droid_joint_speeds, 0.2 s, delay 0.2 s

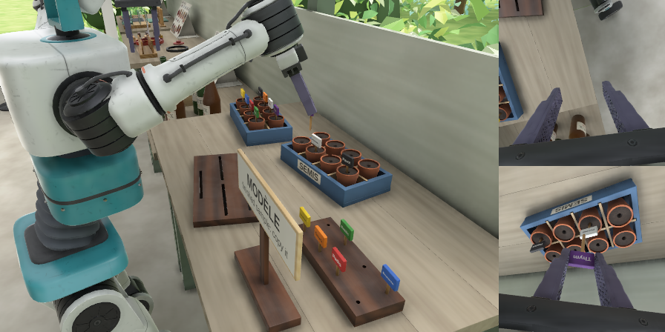R joints 114 15 -108 78 -91 86 -84, 598 -123 210, 36 -25 -90, 59 81 1, 39. L joints 141 69 -105 108 -61 115 -68, 340 351 323, 0 0 -100, -93 37 0, 65. Torso joints 372. Base. Camera -71 -824 563, 49 73 -49, 82 -57 -2

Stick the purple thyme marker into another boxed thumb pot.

[-0.20, -0.13, 0.06, -0.20, -0.08, -0.33, -0.69, 1.00, 0.00, 0.00, 0.00, 0.00, 0.00, 0.00, 0.00, 0.49, 0.000, 0.000, 0.000, 0.00]
